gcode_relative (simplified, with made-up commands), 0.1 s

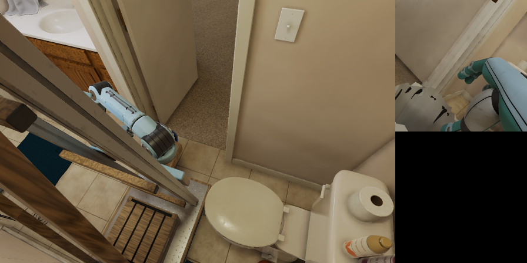R 456 299 453, 37 -55 -75, 42 -63 66, 80, tips 15 0 124, 24 94 126, 6 94 125, -10 40 66, -22 39 59. Camera -135 -476 1705, 49 25 -84, 37 -93 -6

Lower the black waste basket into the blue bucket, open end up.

M2
